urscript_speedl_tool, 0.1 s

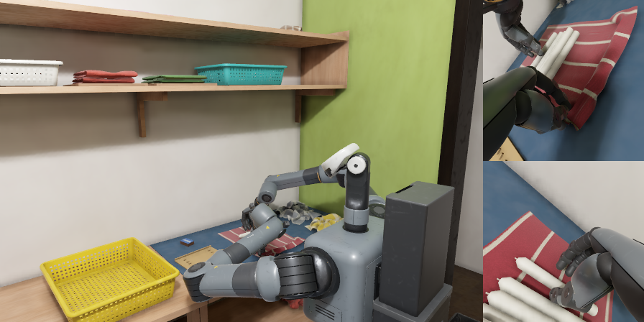R 31 632 1513, 0 100 0, -61 0 79, 28, tips 16 24 123, 26 69 125, 6 69 125, -15 69 121. L 73 638 1287, -1 100 -1, 12 -1 -99, 0, tips 19 -58 117, 25 -65 123, 6 -42 122, -13 -53 121. Base. Camera 663, 0 20 98, 100 2 0

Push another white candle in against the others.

speedl(in_tool([-0.001, 0.005, 0.014, 0.00, 0.00, 0.00]), a=5) # right
rq_move(181) # right
set_thumb([0.000, 0.000, 0.000]) # right
set_index([0.000, 0.000, 0.000]) # right
set_middle([0.000, 0.000, 0.000]) # right
set_ring([0.000, 0.000, 0.000]) # right
speedl(in_tool([0.000, 0.000, 0.000, 0.00, 0.00, 0.00]), a=5) # left
rq_move(255) # left
set_thumb([0.000, 0.000, 0.000]) # left
set_index([0.000, 0.000, 0.000]) # left
set_middle([0.000, 0.000, 0.000]) # left
set_ring([0.000, 0.000, 0.000]) # left
set_base([0.000, 0.000, 0.00])
